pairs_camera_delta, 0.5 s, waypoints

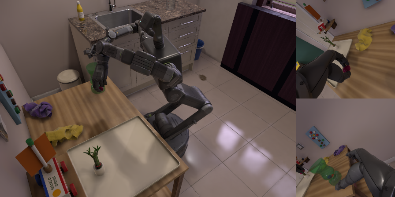R -368 -322 1472, 14 85 -51, -99 8 -13, 96, tips 15 -12 123, 21 104 125, 4 107 125, -13 107 122, -28 103 103. L -272 -60 1142, 0 75 66, 21 -64 73, 18, tips 15 -30 124, 23 -63 125, 6 -64 125, -10 -42 56, -22 -42 51. Base. Camera 921, 0 -73 -68

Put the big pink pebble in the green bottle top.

R: position x=+0 y=+0 z=+0 rotation rx=+0.1 ry=+0.0 rz=+0.0 thumb thumb_x=+0 thumb_y=+0 thumb_z=+0 index index_x=+0 index_y=+2 index_z=+0 middle middle_x=+0 middle_y=+0 middle_z=+0 ring ring_x=+0 ring_y=-1 ring_z=+0 little little_x=+0 little_y=+2 little_z=+0 | L: position x=-66 y=-158 z=+90 rotation rx=+1.5 ry=+9.7 rz=+8.9 grip=-15 thumb thumb_x=+1 thumb_y=-10 thumb_z=-2 index index_x=+0 index_y=+4 index_z=-1 middle middle_x=+0 middle_y=+6 middle_z=-2 ring ring_x=+0 ring_y=+0 ring_z=+0 little little_x=+1 little_y=+1 little_z=+1 | base forward=+0 left=+0 turn_left=+0.0
